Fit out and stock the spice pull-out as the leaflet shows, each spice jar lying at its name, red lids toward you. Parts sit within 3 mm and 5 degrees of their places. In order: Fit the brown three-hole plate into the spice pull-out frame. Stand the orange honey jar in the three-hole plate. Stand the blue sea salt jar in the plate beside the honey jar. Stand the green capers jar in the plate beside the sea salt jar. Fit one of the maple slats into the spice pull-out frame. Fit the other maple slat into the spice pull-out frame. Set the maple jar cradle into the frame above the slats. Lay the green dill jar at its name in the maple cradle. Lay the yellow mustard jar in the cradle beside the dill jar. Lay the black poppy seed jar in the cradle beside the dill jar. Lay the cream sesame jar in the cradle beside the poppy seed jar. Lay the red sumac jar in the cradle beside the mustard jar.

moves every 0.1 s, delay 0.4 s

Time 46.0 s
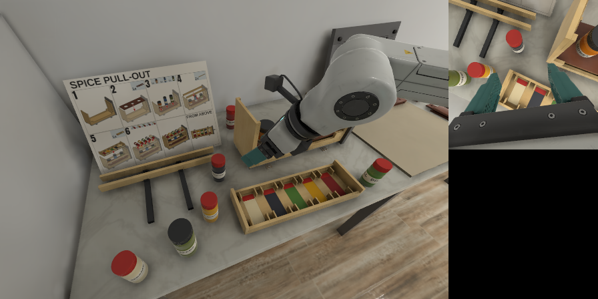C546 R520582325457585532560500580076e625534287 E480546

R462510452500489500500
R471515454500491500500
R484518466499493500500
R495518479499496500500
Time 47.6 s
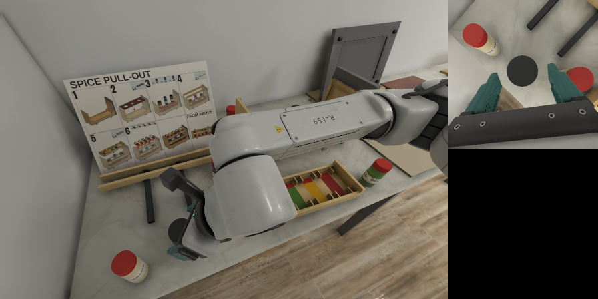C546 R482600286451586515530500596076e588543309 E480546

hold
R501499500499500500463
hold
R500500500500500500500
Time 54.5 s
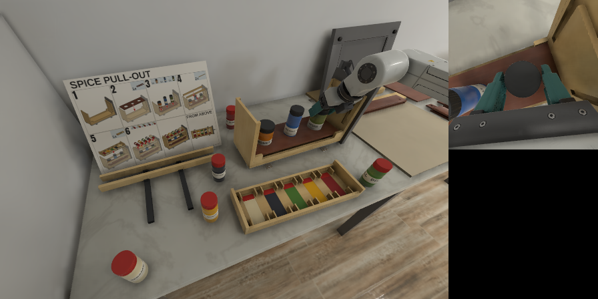C546 R589597389491585551598500519062e627544283 E480546

R500489497
R501477494e505491496
R502467492
R501463492
R500451493
R495444493500500500462
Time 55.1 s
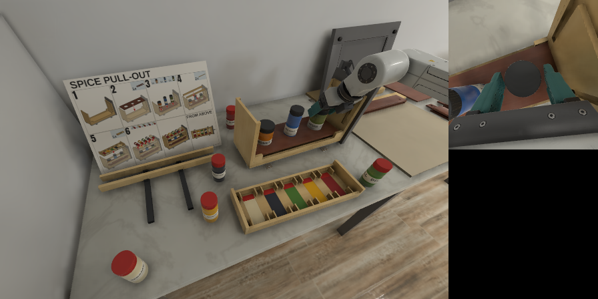C546 R589596389491585551598500519065e628543283 E480546

R475451489
R454466485
R441482482
R438493481
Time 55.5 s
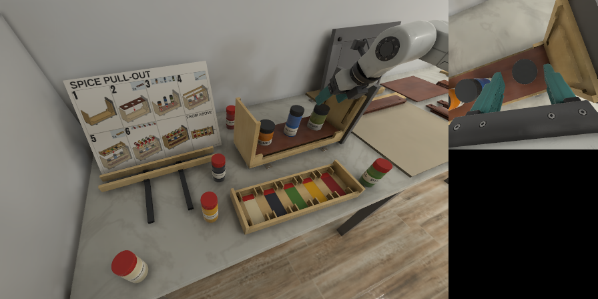C546 R590579386491585551598499519065e630535281 E480546

R436500481
R436503481
R436505481
R436506481499499500500
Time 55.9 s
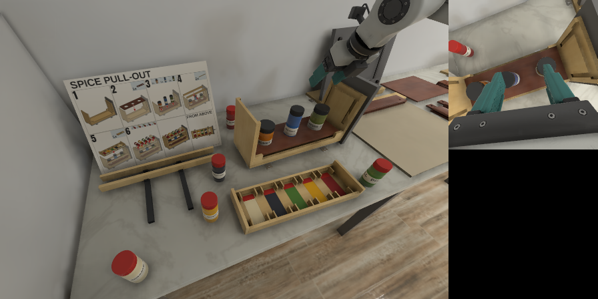C546 R574564380491585552598499519059e628524284 E480546

R436507480498493496500
R436508480496486491500
R436508480495480488500
R437510480494476487500
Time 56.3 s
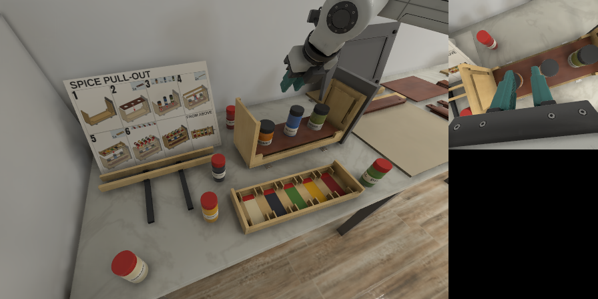C546 R546565372491585552598499519027e618520292 E480546

R437511479493474487500e445502522
R438511479493472486500e442504519
R438511478492470487500
R438511479492469488500
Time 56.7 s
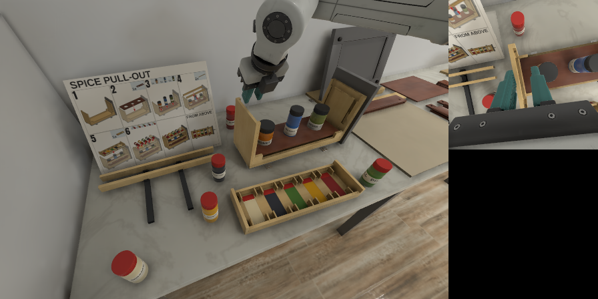C546 R519568364492589546593490536027e600516303 E480546

R439513479492468489500
R439515479492468490500
R440517479491468491500
R440520480491468493500
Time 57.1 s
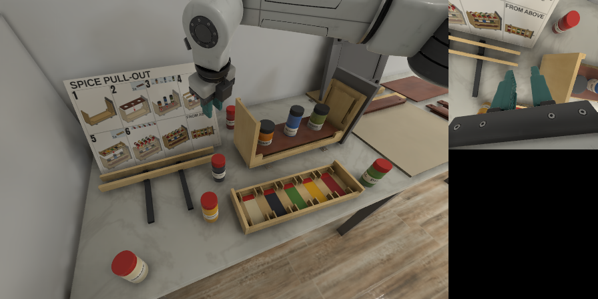C546 R493573355494594533567480571027e575517312 E480546

R445529481491468495500
R454538483492470496500
R473549490493474497500
R490553496494478498500
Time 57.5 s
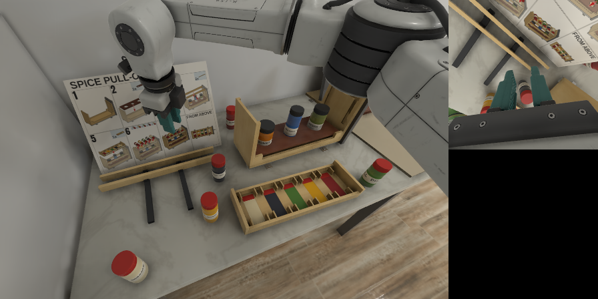C546 R467579346497598518524483596027e548522313 E480546

R500544500496485499500
R500529499498491500500
R501514500499496500500
hold
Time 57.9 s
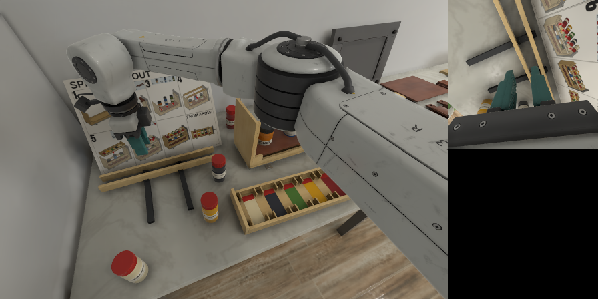C546 R448595339499600504481496598027e525532308 E480546

R500499500
hold
R500501500
R500509499
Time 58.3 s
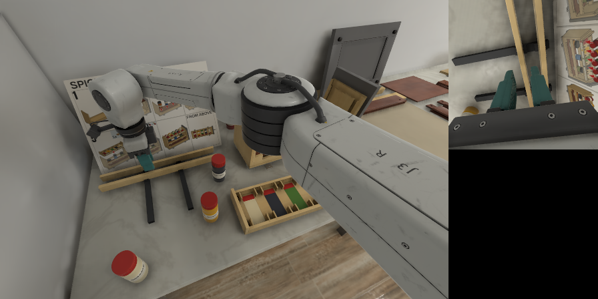C546 R447609339500600500466500594027e522541306 E480546

R500519499501499501500
R500525499
R501524499
R501520499
R500515500
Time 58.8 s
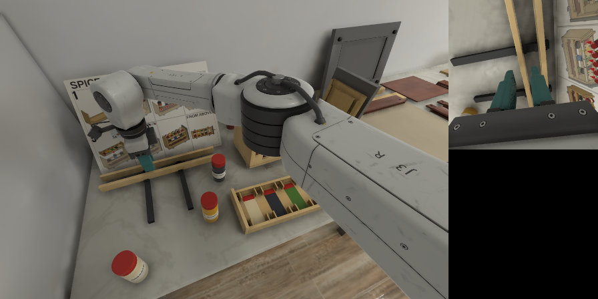C546 R447611339500600500466500594027e522541306 E480546

R500507500
hold
hold
R500500500500500500474
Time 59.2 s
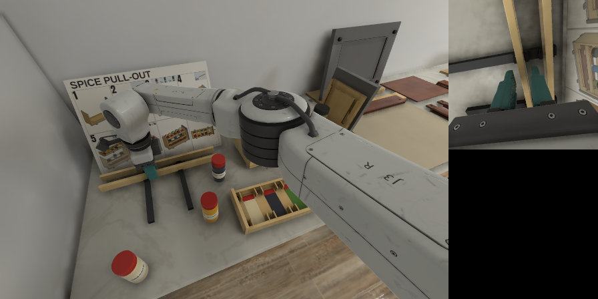C546 R448621338500600500465499594027e522547305 E480546

hold
hold
hold
hold
hold
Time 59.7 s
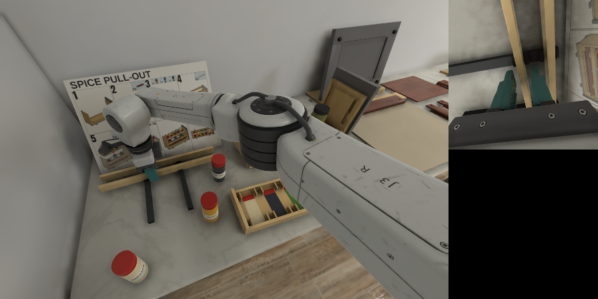C546 R447623338499600501465499594027e522548305 E480546

hold
hold
hold
hold
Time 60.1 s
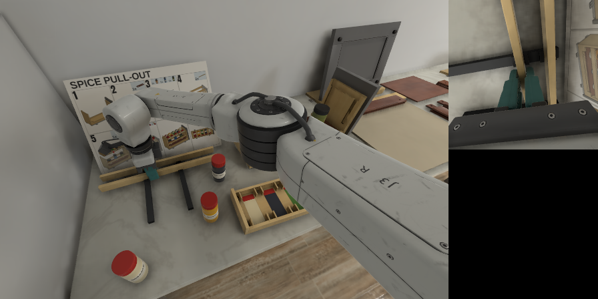C546 R447623338499600501465499594010e522548305 E480546

R500490500
R500480500
R500469500
R500462500
R500451501501500500500
R500442501502500501500
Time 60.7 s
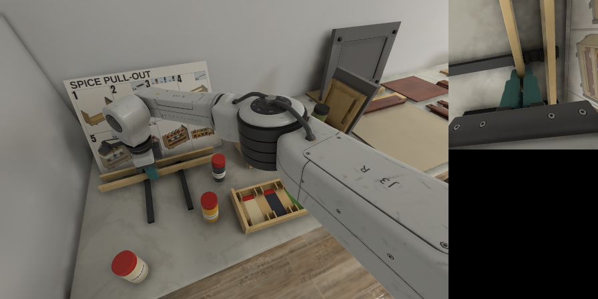C546 R447621338499600501465499594009e522547305 E480546

R501437501502500501500
R505438502502500501500
R515442507502501501500
R527449513503501501500
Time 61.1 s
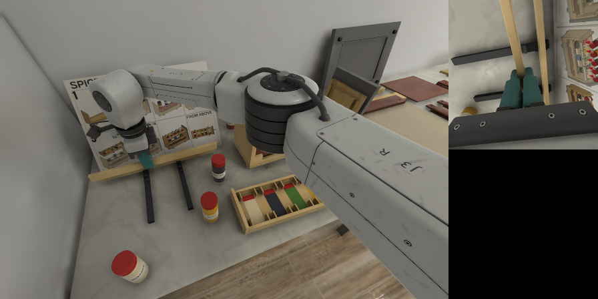C546 R447606338499600501465499594009e524539307 E480546

R539459519503500501500
R547469522503500501500
R552478524502500502500e548492508
R554483525502500502500
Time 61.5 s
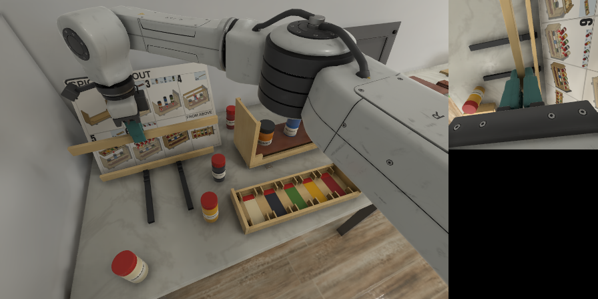C546 R450580340497600505465495594009e529524309 E480546

R556489526503500501500
R556491526503500501500
R556494526503500501500
R556495527503500501500
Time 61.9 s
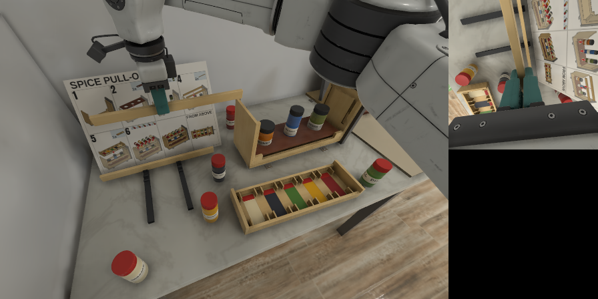C546 R469566349495599509465490593009e547517312 E480546

R556497527503500501500
R556498526503500501500
R556498526503500501500
R556498526503501501500
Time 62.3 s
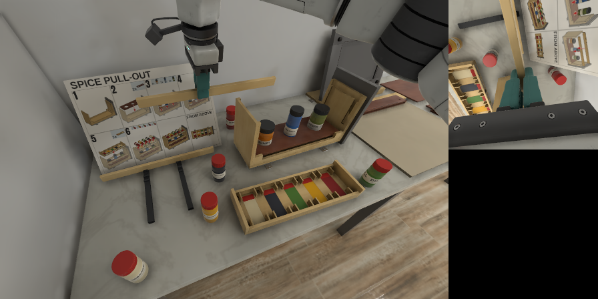C546 R492562360493599513466485593009e568515312 E480546

R557498526503501501500
R557498526502500501500
R556499526502500501500
R553502525502500501500
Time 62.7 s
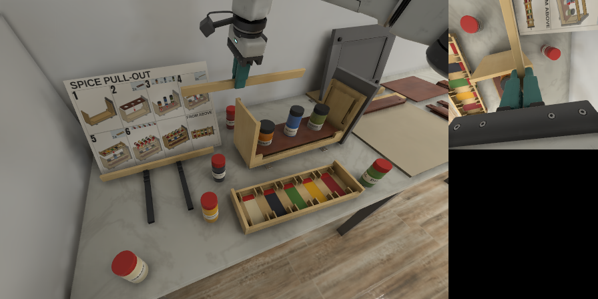C546 R516561371491598518466480592009e585516309 E480546

R540513518502500501500
R524525511502500500500
R509527505
R502520501
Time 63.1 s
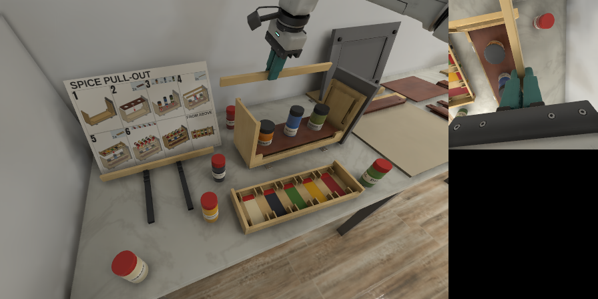C546 R540561382489597521467477591009e596518305 E480546

R499510499
R500503500
hold
hold
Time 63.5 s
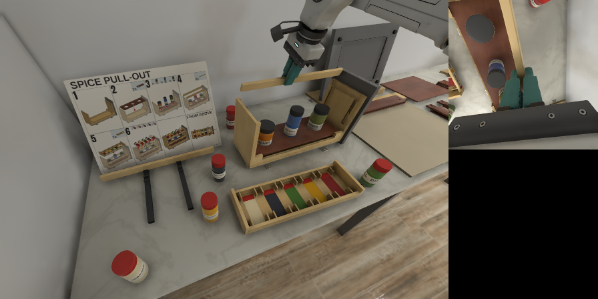C546 R552569388488597523467474591009e600523304 E480546

R500501499
R500503499501500501500
R500505500
R500505500
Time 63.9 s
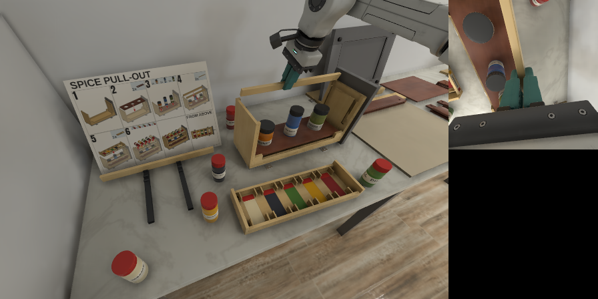C546 R552572388489597523467474591009e601524304 E480546

R501504500
R502502500
R502503500500501499500
R501505500500500497500
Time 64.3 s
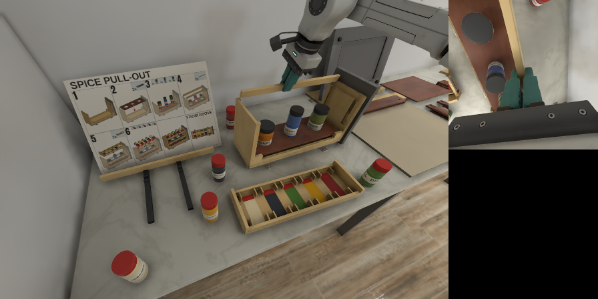C546 R552573388488596524467473591009e602525304 E480546

R499507500
R499508500501500499500
R499509499
R500508499
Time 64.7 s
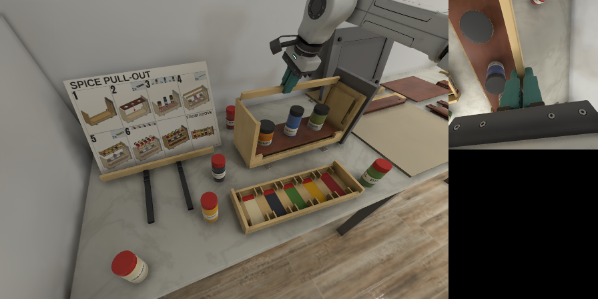C546 R553575388489596524467474591009e602526304 E480546

R500505500
R500503500
R500502498498500500500
R501502497495500499500
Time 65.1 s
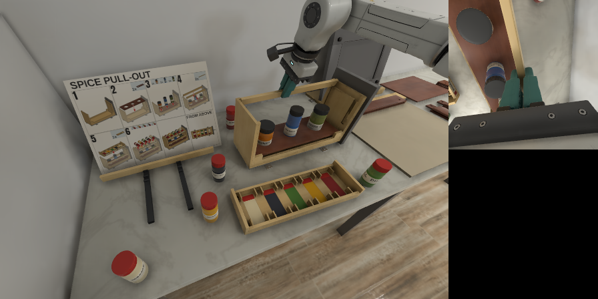C546 R553579388490596525467474590009e602527304 E480546

R501503498491500497500
R500503499489500495500
R500505500486500494500
R500505500486500494500
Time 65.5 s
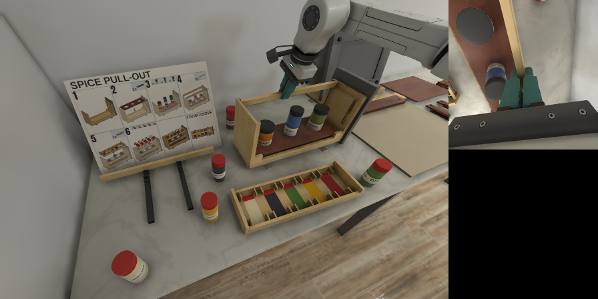C546 R553580388490597523467475591009e602528304 E480546

R500503500491500496500
hold
hold
R500499500
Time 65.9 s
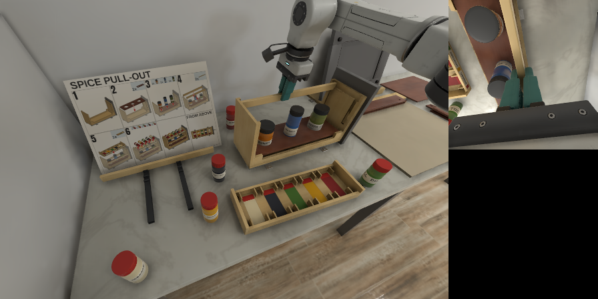C546 R553582388497600505465494594009e591527309 E480546

R500501500
R500510500
R500521499
R500529499
R500532500
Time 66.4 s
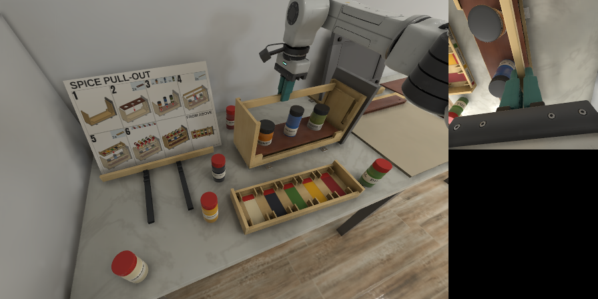C546 R553582388499600500465500594009e583527311 E480546

R500532500
R500529500
R500520500
R500511500
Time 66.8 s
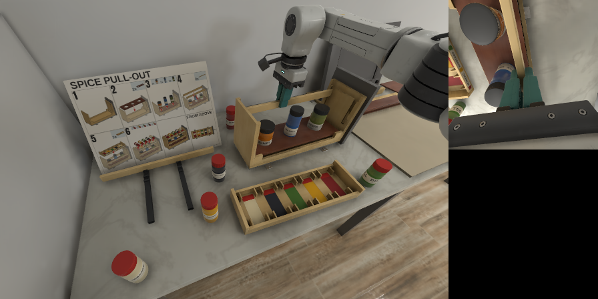C546 R553590388499600500465500594009e584531311 E480546

R500504499
hold
R500500500
hold
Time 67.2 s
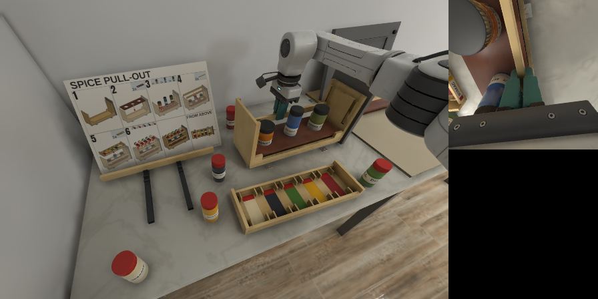C546 R553602388499600500465500594009e583538311 E480546

hold
R500500500500500500510
hold
hold
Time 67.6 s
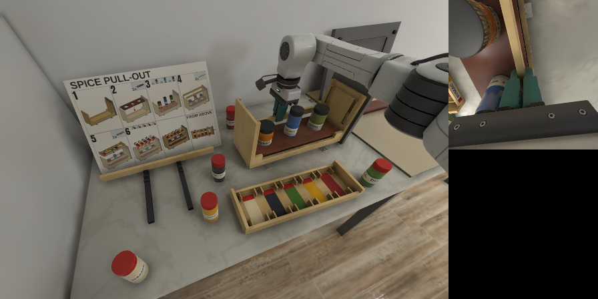C546 R553603388499600500465500594009e583538311 E480546

hold
hold
hold
hold
hold
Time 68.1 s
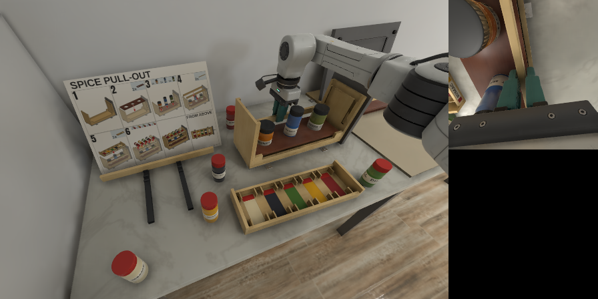C546 R553603388500600500465500594019e583538311 E480546

R500488499
R500476499
R500465500
R500459500
R500448500
R500439499500500500507
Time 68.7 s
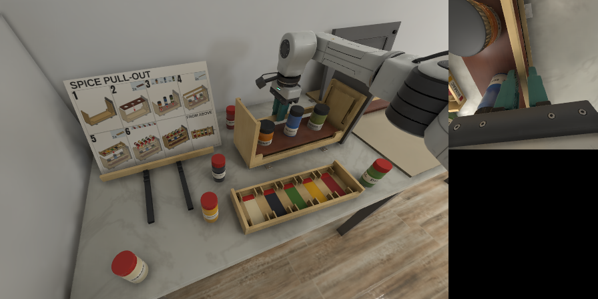C546 R553600388499600500465500594019e583537311 E480546

R496434498
R489438496
R469455489
R451477482
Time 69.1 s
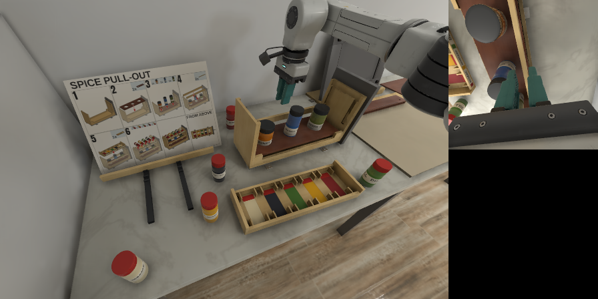C546 R553581388499600500465500594019e584528311 E480546

R442499478
R440513478
R441523479
R442527479e476518507
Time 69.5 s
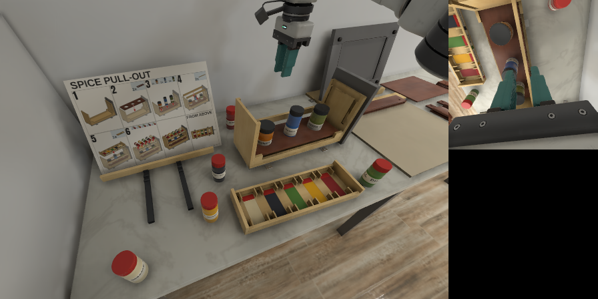C546 R544559384499600500465499594026e579515310 E480546

R444530479
R445531479
R445531480500500500500
R445532480
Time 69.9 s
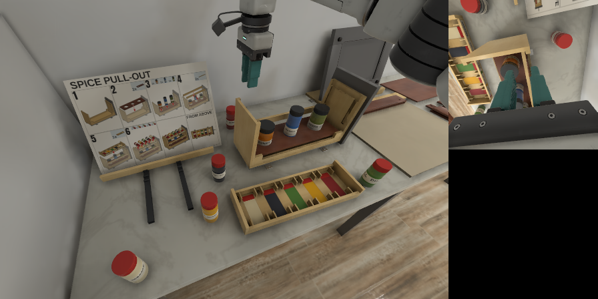C546 R519565375500600500465500594026e572517312 E480546

R445533480
R445532480
R445532480
R447533480
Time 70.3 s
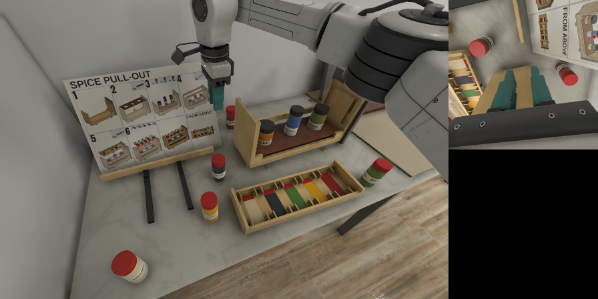C546 R495578367500600500465500594026e560524314 E480546

R452535482
R460536485
R477532492
R492525497
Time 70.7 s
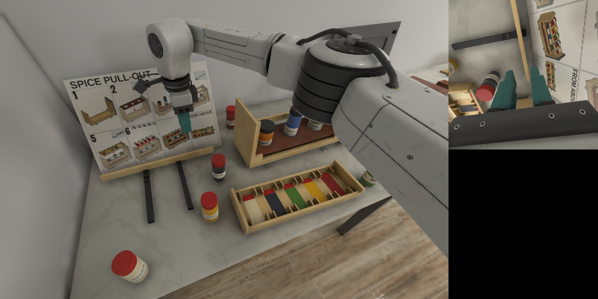C546 R472592358500600500465500594026e543531313 E480546

R499514500
R500504500
hold
hold
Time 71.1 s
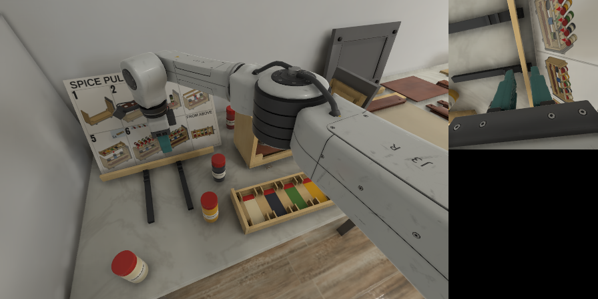C546 R458607353500600500465500594026e527539308 E480546

R500509500
R500519500
R501526500
R501525500
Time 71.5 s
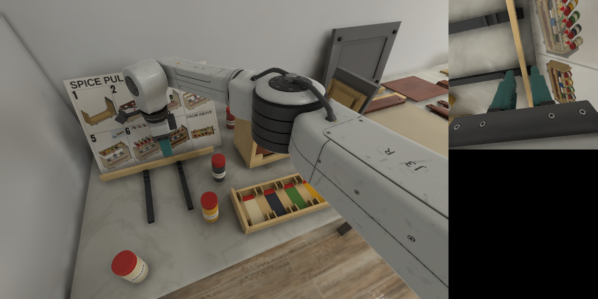C546 R458609353500600500465500594026e526541308 E480546

R500521500
R499515500
R500508500
hold
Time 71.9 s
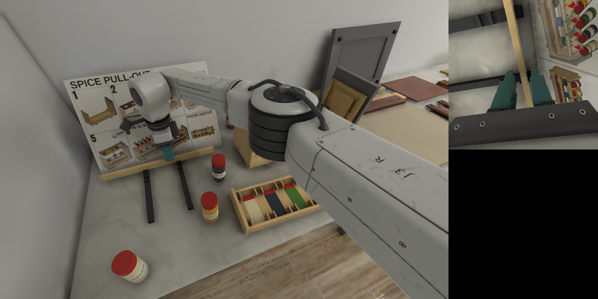C546 R458617353500600500465500594026e525545307 E480546

hold
R500499500500500500474
hold
hold
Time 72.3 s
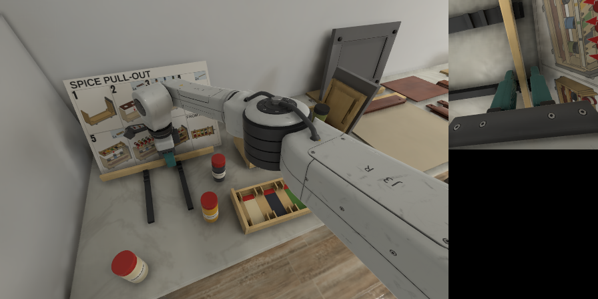C546 R458623353500600500465500594026e524549305 E480546

hold
hold
hold
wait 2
R501490500
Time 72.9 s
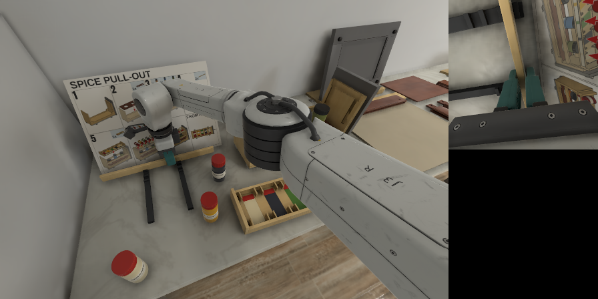C546 R458623353500600500465500594014e524549305 E480546

R501480500
R500469500
R499461499500500500500
R499449500501500501500
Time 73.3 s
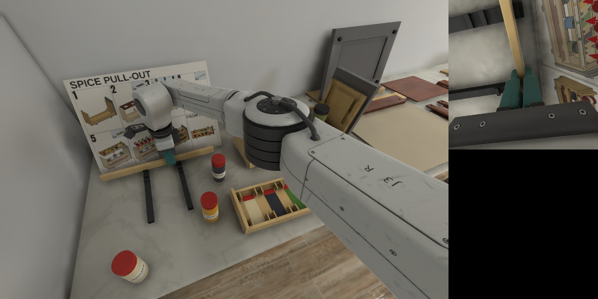C546 R458622353500600500465500594009e524549305 E480546

R501441500502500501500
R502437500502500501500
R505437501502500501500
R517442503502500501500
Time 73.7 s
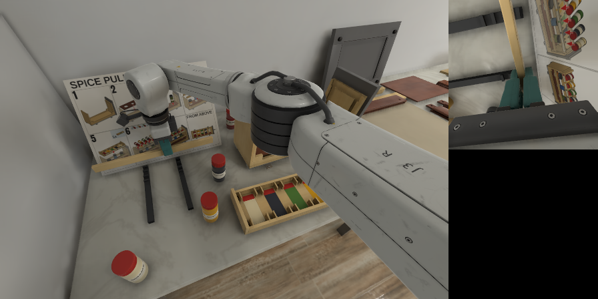C546 R458608353500600501465499594009e526542308 E480546

R532450505502500501500
R546461507502500502500
R553470507503500502500
R559479508503500501500
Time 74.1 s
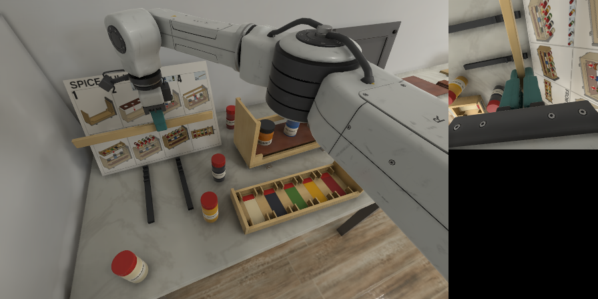C546 R460582354498600504465495594009e531528310 E480546

R560484508502500501500e560495499
R562489508502500501500e559500496
R562492509503501501500e556500493
R562495509503501501500e555500489
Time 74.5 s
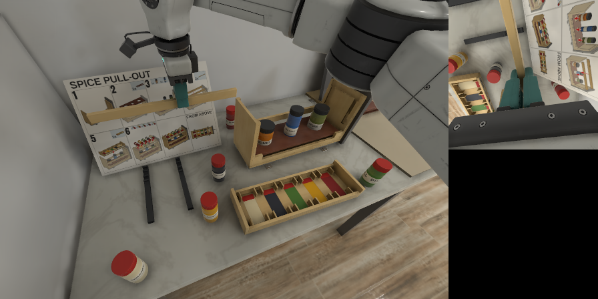C546 R479567357495600509465490593009e551518313 E480546

R562496509502500502500e553500486
R562497508502500502500e551501483
R562497508503500501500e548503481
R562498508503500501500
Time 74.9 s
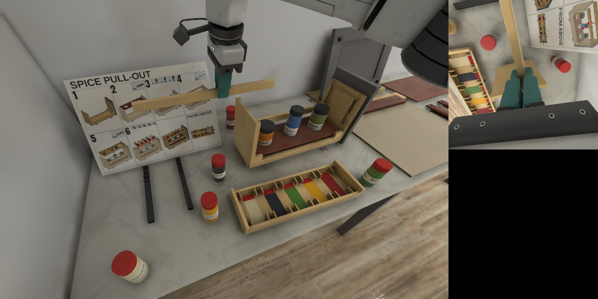C546 R506562360494599513466485593009e576517311 E480546

R562498509503500501500
R562499509502500501500
R562498508502500501500
R562499508502500501500
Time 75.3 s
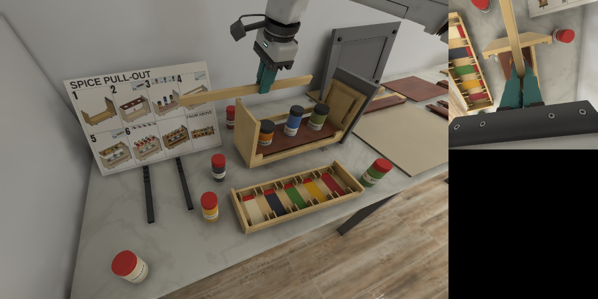C546 R532561364491598517466481592009e598518304 E480546

R559501508502500501500
R545514506502501501500
R527525504
R511527502501500500500
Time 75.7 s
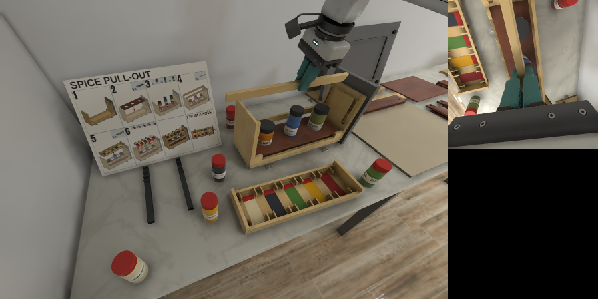C546 R558561368490597520466477591009e615520295 E480546

R504520500
R500510500
hold
hold
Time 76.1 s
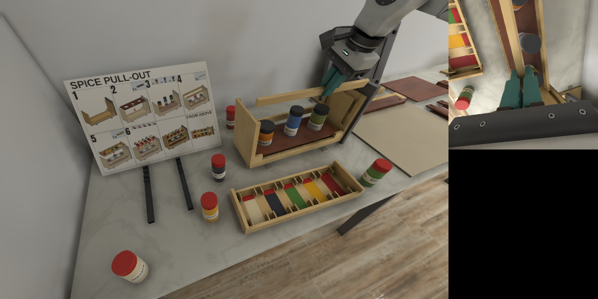C546 R575568370488597523467475591009e624525288 E480546

hold
R500501499
R500504498
R500506499
R500506500
R501504500
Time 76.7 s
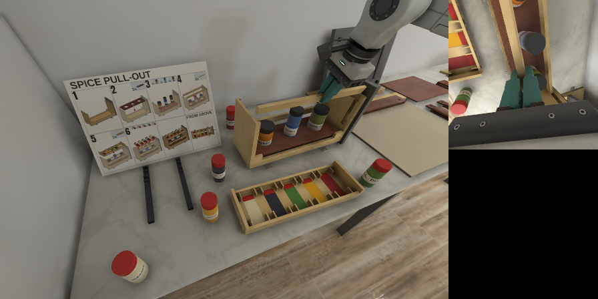C546 R575572370489597523467474591009e625528287 E480546

R502502500
R502501500501500499500
R501503500501500498500
R499506500
